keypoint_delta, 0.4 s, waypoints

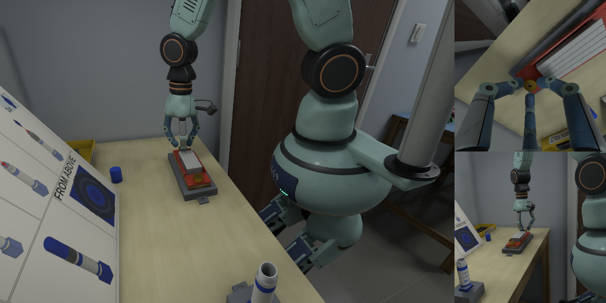R -115 278 583, 0 100 -1, -73 0 -69, 26, tips 0 -21 147, 18 10 147, -19 10 147. Base. Camera 337, 3 45 89, 100 -7 0

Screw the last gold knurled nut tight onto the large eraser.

R500500500463500510538500490t500500500i500500500m500500500
